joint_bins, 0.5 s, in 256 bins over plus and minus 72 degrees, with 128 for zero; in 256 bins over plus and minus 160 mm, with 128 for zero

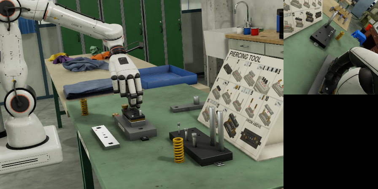R joints 2 -5 120 -64 81 81, 479 -148 91, 0 0 -100, 1 -100 0, 36, tips 23 38 177, 33 95 178, 9 96 178, -14 57 94, -30 55 84. Torso joints 397. Base. Camera 129 -1501 469, 27 93 -24, 95 -30 -9

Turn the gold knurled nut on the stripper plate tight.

124 126 130 128 131 130 70 127 128 128 128 128 128 128 128 128 128 128 128 128 128 128 128 128 128 128
